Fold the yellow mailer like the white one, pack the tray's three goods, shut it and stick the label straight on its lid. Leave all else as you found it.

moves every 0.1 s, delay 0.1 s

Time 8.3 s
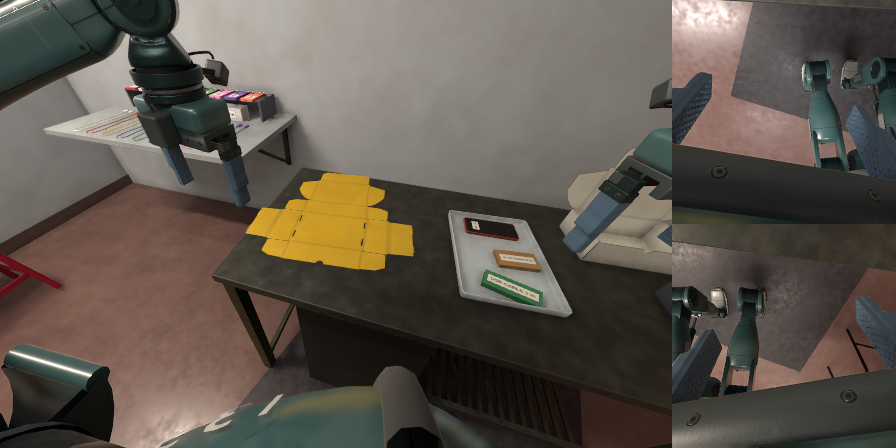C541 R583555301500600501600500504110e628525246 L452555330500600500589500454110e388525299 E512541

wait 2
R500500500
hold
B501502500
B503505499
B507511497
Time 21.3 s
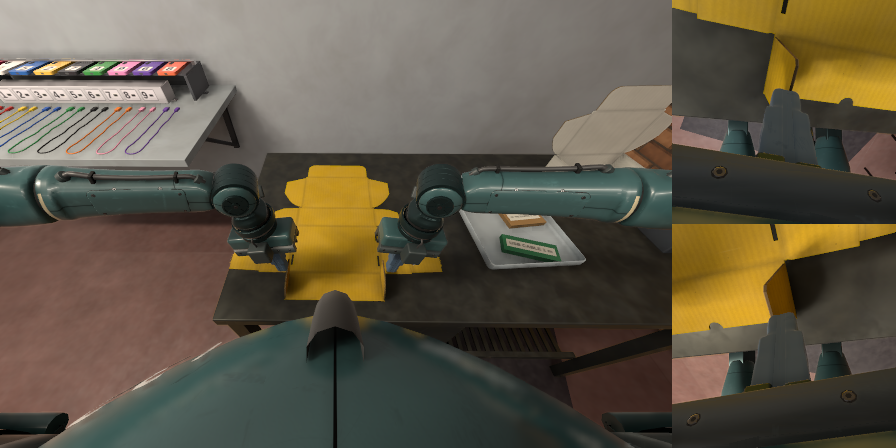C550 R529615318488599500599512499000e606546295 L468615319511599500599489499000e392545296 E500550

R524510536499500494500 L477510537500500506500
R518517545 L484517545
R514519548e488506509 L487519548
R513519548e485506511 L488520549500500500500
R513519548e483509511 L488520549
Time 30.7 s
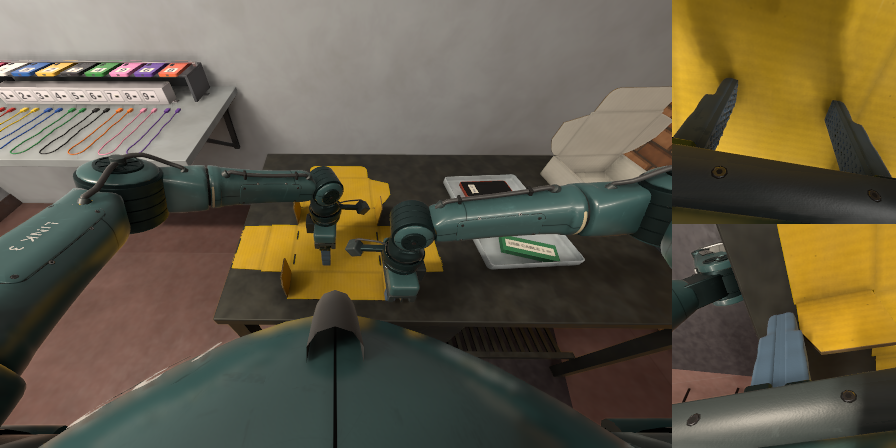C549 R527627308500600493501507600000e598552301 L492636344500600500498500400072e430557312 E500550

R500484521
R500485525
R500487528
R501492530
R501497530
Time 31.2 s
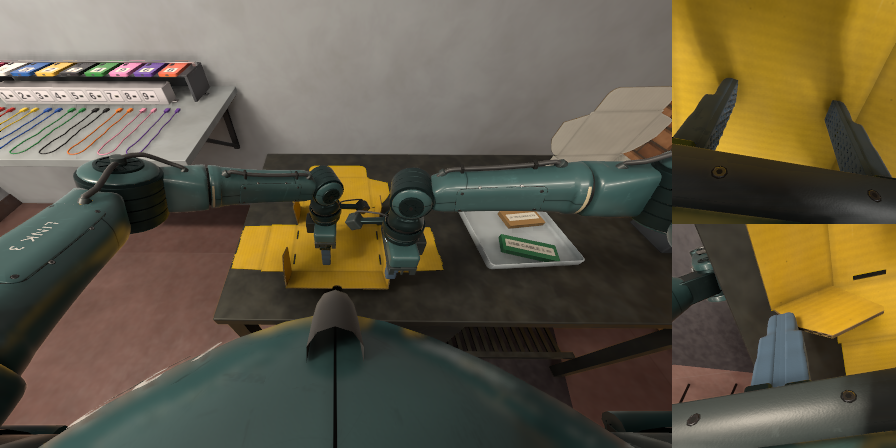C549 R527619317500600492501508600000e597547303 L492636345500600500499500400072e430557312 E500550

R501502529e493496505
R501506527
R501508523
R501507519
R501491518501500500500 L500519499
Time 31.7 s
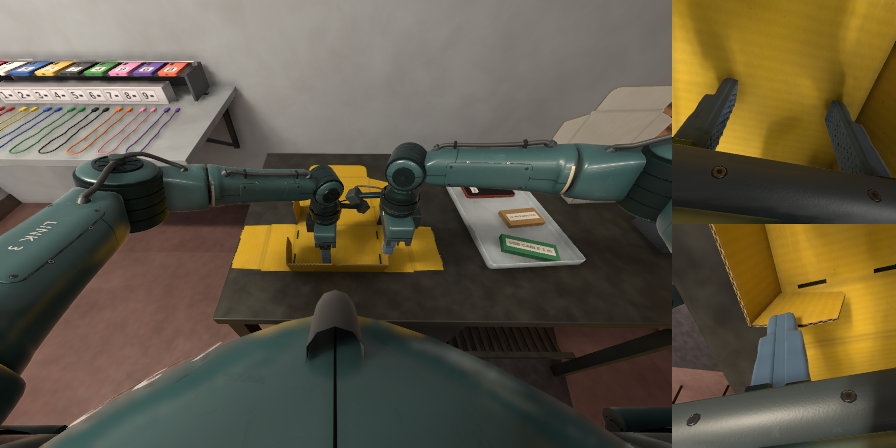C549 R527618331500600493501507600000e594546305 L492636344500600500499500400072e430557312 E500550

R501474521503500500500
R500478533507500500500
R500492545509500500500
R501499551510500500500e485496508
R501500553511500500500e485496507 Le503505499
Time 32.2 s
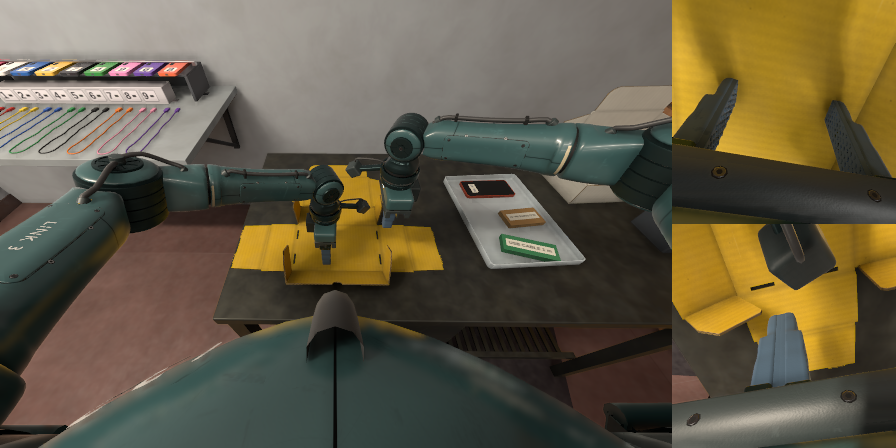C549 R528610349500600504501496600000e589542308 L492636344500600500499500400072e430557312 E500550

R501501553511500500500
R501502552511500500500
R501502553511500500500
R500504551511500500500
R500516544510500500500
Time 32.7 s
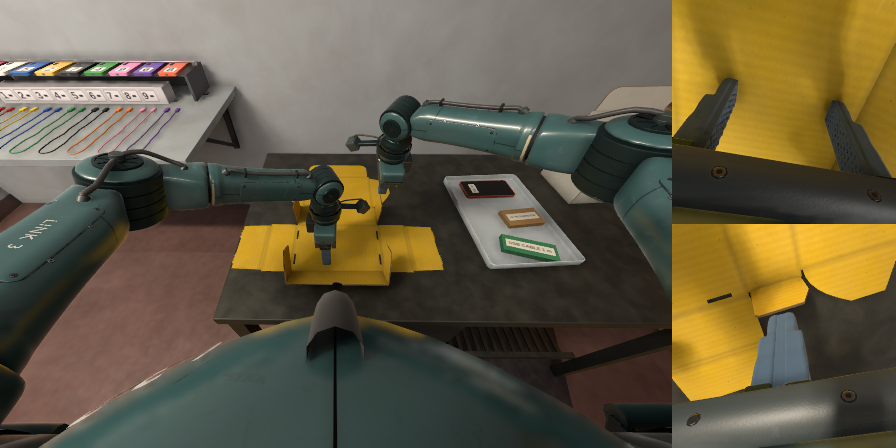C549 R528610374500597522501478597000e581543311 L492636344500600500499500400072e430556312 E500550

R500530535509500500500e480515504
R500541519
R500544505
R500531500
hold
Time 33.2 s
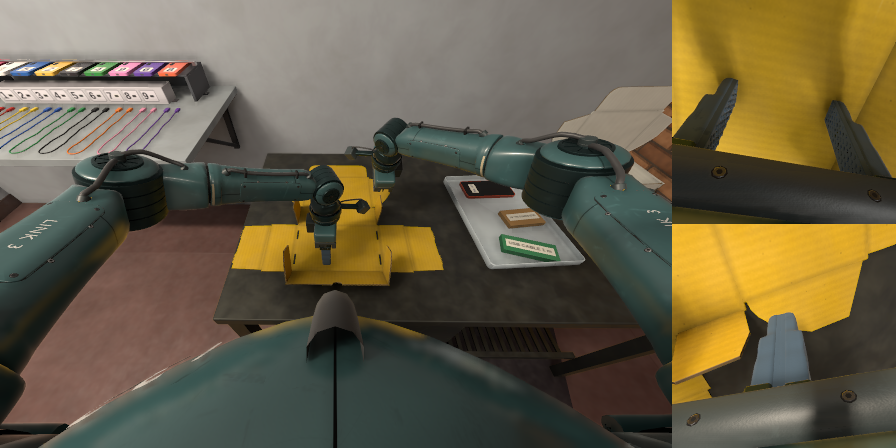C549 R528625388500594534501466594000e571552312 L492636344500600500499500400072e430556312 E500550

hold
hold
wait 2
R501503502
R501505502
R500505502
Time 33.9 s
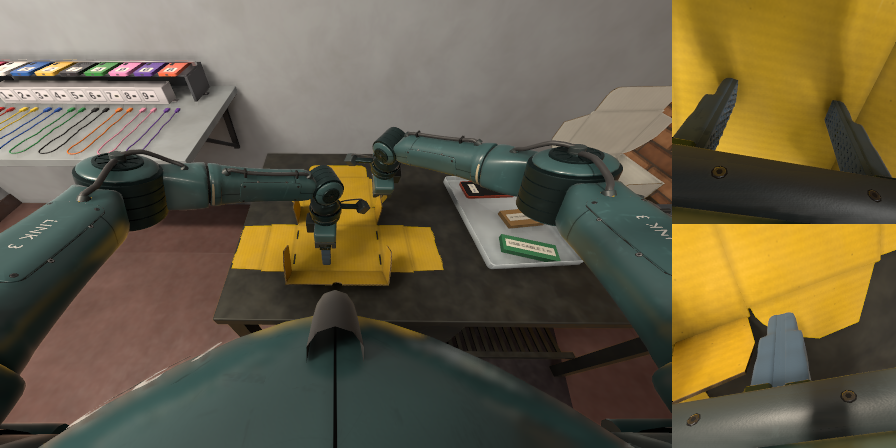C549 R528628388500594534501466594000e571554312 L492636344500600500499500400072e430556312 E500550

hold
R500502502
hold
R500502501
R500502497
R500502492500499500500
R501498490
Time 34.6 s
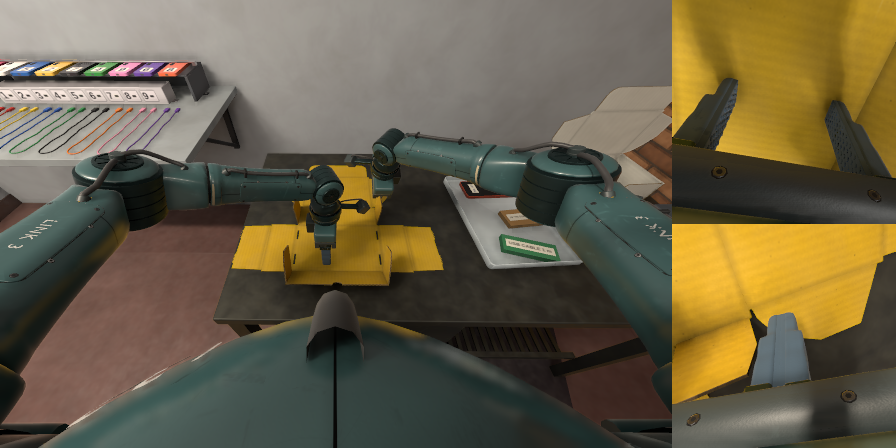C549 R528628387500594534501466594000e572554312 L492636344500600500499500400072e430556312 E500550

R501493489
R500489485
R500487481
R500487478e517486497
R500489476
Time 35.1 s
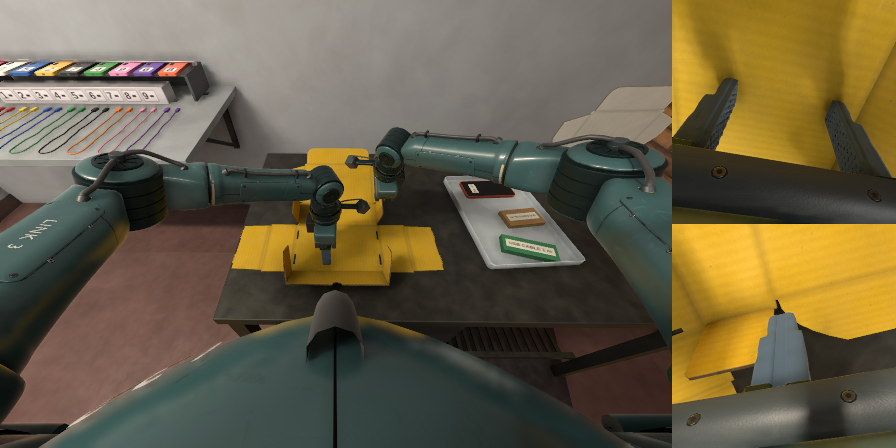C549 R528622379500594535501465594000e580550310 L492636344500600500499500400072e430556312 E500550

R500494474
R500498474
R500502474
R500506475
R500509478
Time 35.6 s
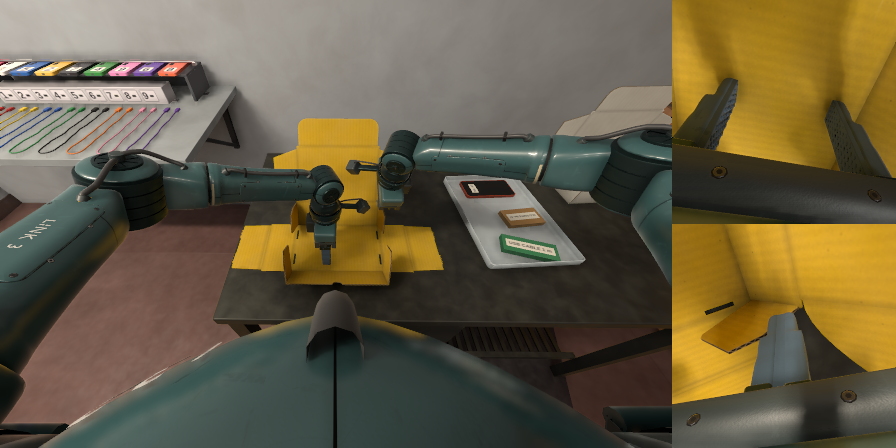C549 R528617366500594535501465594000e589545308 L492636344500600500499500400072e430556312 E500550

R501511482
R501513489
R500514496499500499500
R500515500
R500517500 L500515499
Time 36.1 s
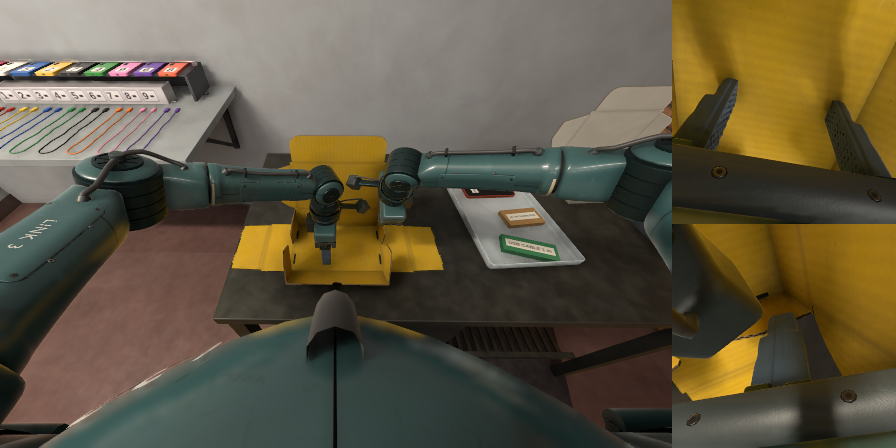C549 R528620358500593536500464593000e592547306 L492636345500600500499500400072e430556312 E500550

R501518500 L500495499
L501470499500500500500
L500448501
L496445499501499500500e486467502
L483458489503499500500
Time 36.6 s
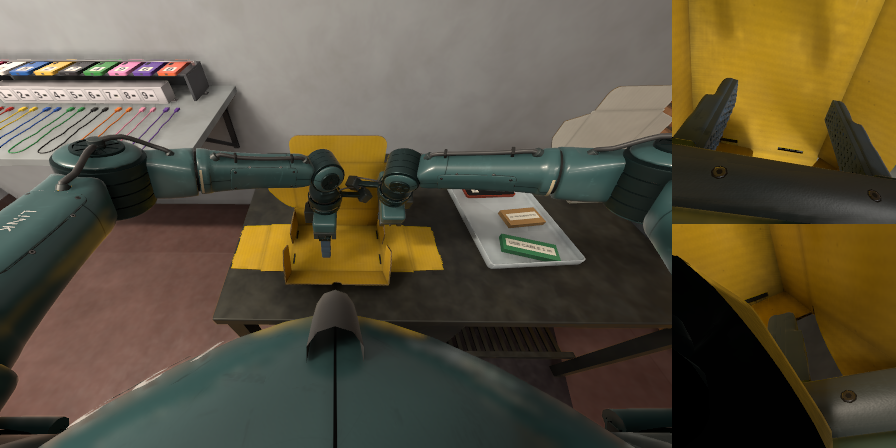C549 R528620358500593536500464593000e592547306 L492623343500600500499500400072e427550313 E500550

L470472478506500500500
L461484471508500500500
L459495469508500500500
L466515476507500500500
L477530486504500500500
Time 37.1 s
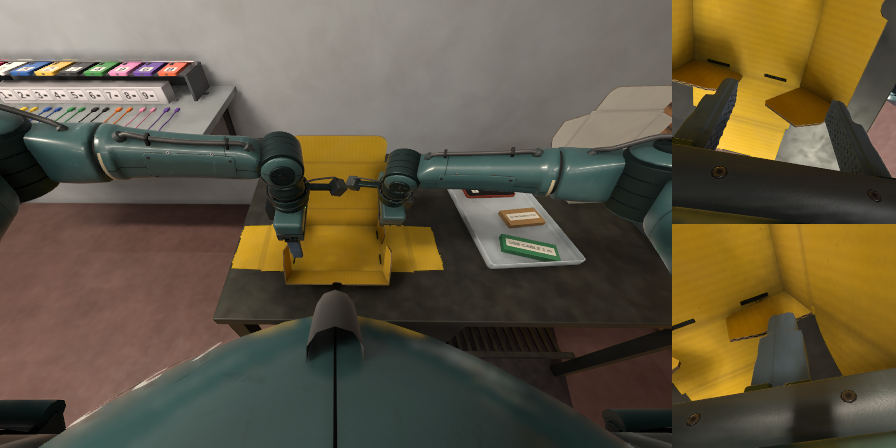C549 R528620358500593536500464593000e592547306 L476608331500599513500513401072e405539306 E500550

L488524494
L496510499500500500500
hold
hold
hold
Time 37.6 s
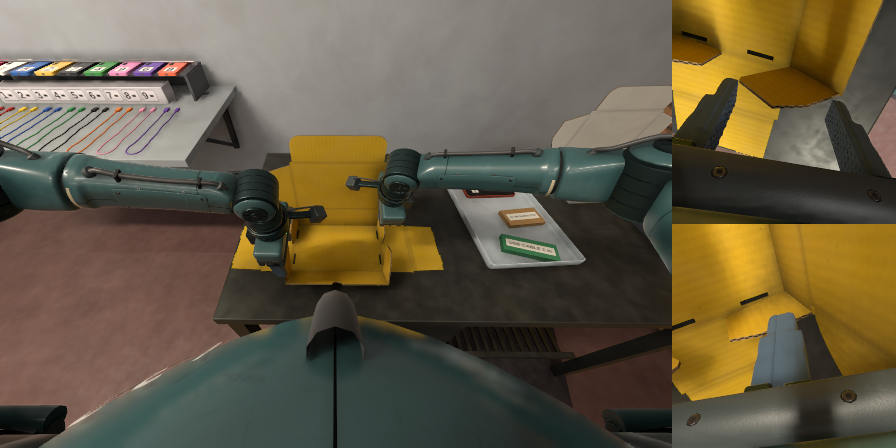C549 R528620358500593536500464593000e592547306 L470617326500598517500517402072e399543302 E500550

hold
L501502503
L500502504
hold
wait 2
L501504507
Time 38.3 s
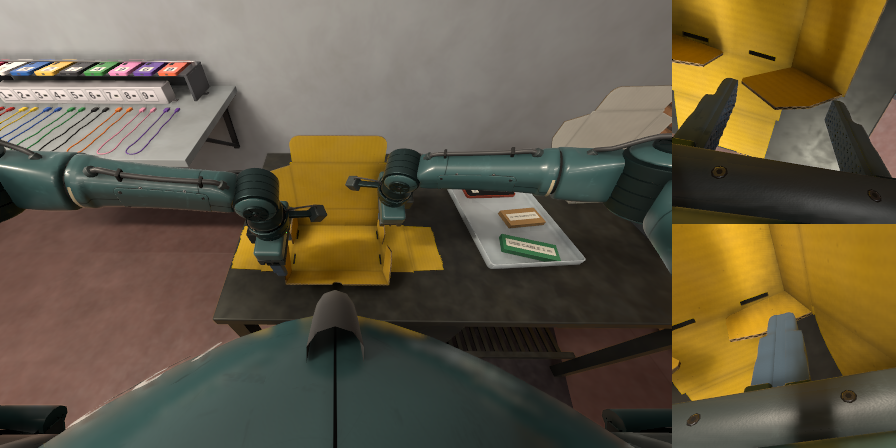C549 R528620358500593536500464593000e592547306 L470617327500598517500517402072e399543302 E500550

L501506512e505499503
L501503516497500500500
L500499519495500501500
L500501522495500501500
L500503523495500500500
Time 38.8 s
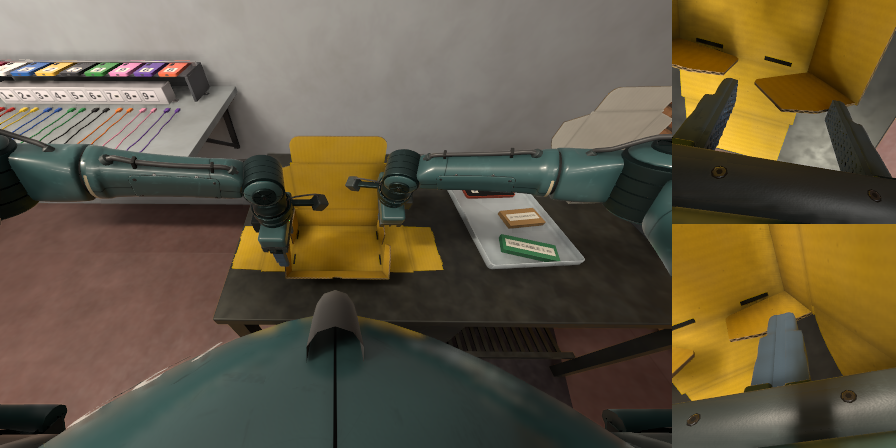C549 R528620358500593536500464593000e592547306 L470617335500599511499511401072e403543305 E500550

L500505522495499500500
L500507522495500500500
L500510522495500500500
L500511520495500500500
L500512513
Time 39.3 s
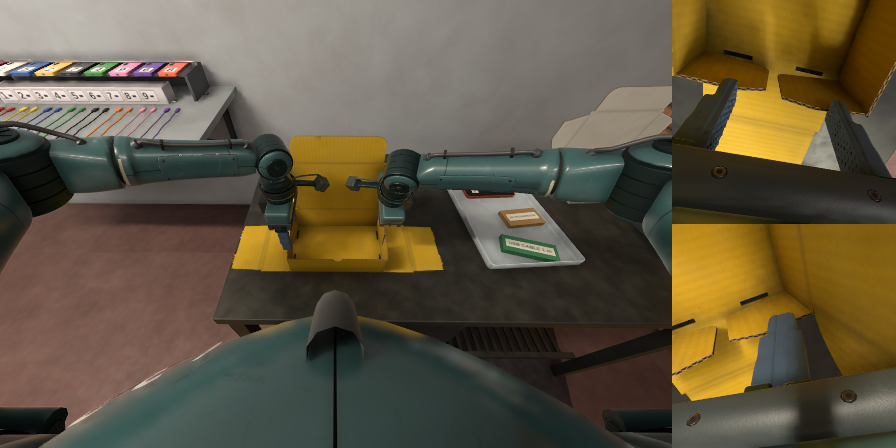C549 R528620358500593536500464593000e592547306 L470619345500600501500501400072e408545307 E500550

L500512506
L500513503
L499514502
L499515502
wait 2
R508498497496505501540e507494497
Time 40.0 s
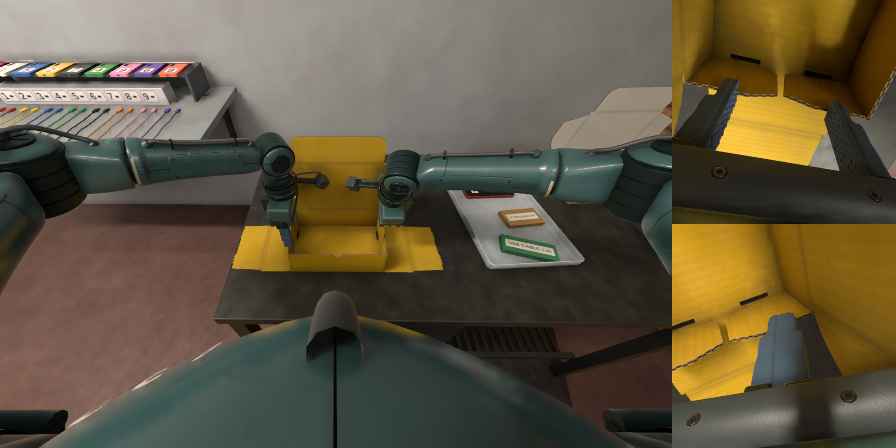C549 R528620358500593536500464593000e592547306 L470620347500600500500500400072e410546308 E500550

R518482493495513503540e515487493
R533482489495525505540e525489486 L499515502
R544492484493536506532e528495482
R549502482492541507500e530500478
R549506483493541507500
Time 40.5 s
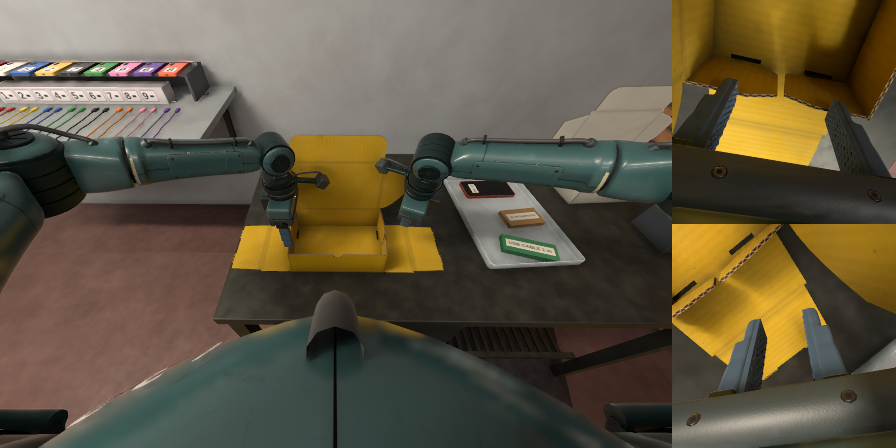C549 R547614350506597524551476583040e604543298 L470620346500600500499500400072e410546308 E500550

R547513488493541507500
R543520493492541507500
R540529497492541507500
R536535501493539507500e507513490
R529535503494533506500e502510496
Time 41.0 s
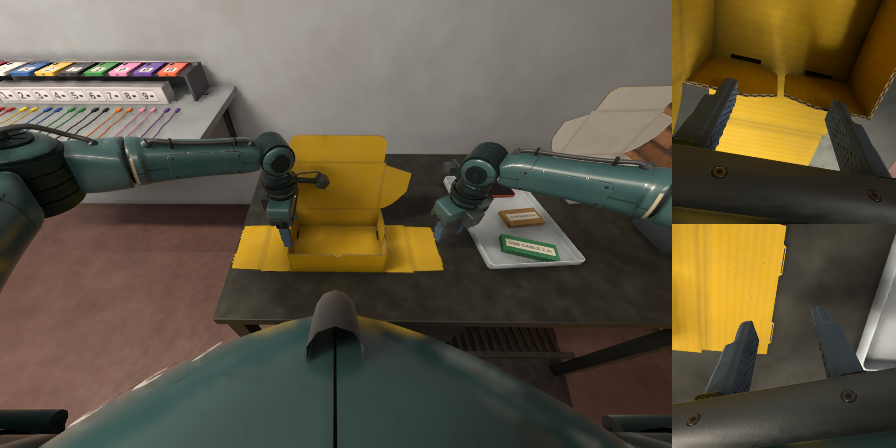C549 R568624345505600506595493531045e613547289 L470620346500600500499500400072e410546308 E500550

R520532503495526505500e500512497
R509527502497514502500e497512500
R502520502499504500500e496508502
R500511502
R500505501500500500500
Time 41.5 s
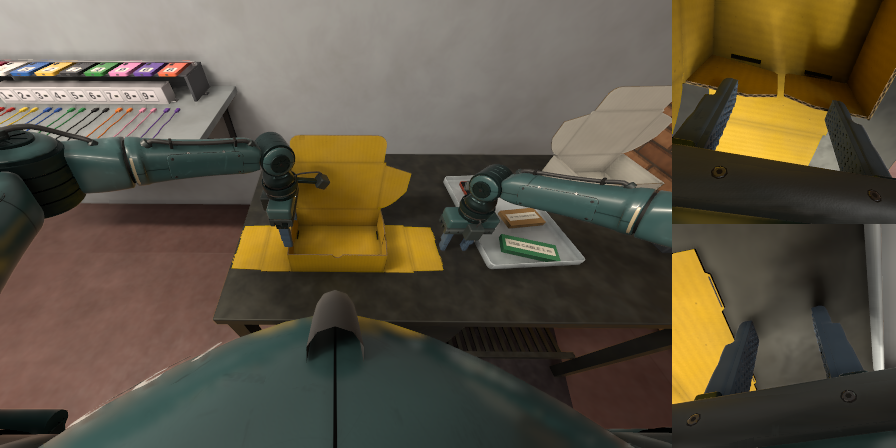C549 R576637346500600500600500500045e613553288 L470620347500600500499500400072e410546308 E500550

hold
hold
R492504501
R485504500
R486504500
R492504500
